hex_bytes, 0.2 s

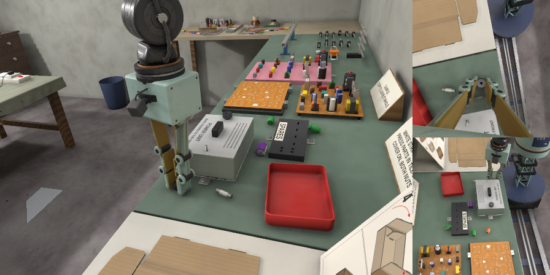R -97 392 535, 0 100 0, -76 0 64, 24. Camera 417, -4 48 88, 100 9 0

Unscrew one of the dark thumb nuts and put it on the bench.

7FF8037F77FC80181DCB9
